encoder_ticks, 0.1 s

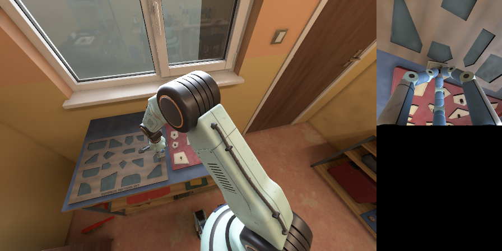R joints -32 42 99 -7 33 44, 420 281 59, 1 0 -100, 99 -10 1, 7, tips 0 -10 146, 11 6 146, -10 5 146. Torso joints 289. Base. Head -13 52. Camera 45 194 754, 61 -14 -78, -22 -98 0
1680,2522,3179,1966,2422,2549,7,0,-10,146,11,6,146,-10,5,146,289,0,0,2048,1903,2635

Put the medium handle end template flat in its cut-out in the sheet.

1649,2542,3168,1963,2412,2644,0,0,1,140,-6,-3,136,5,-4,136,289,0,0,2048,1903,2633
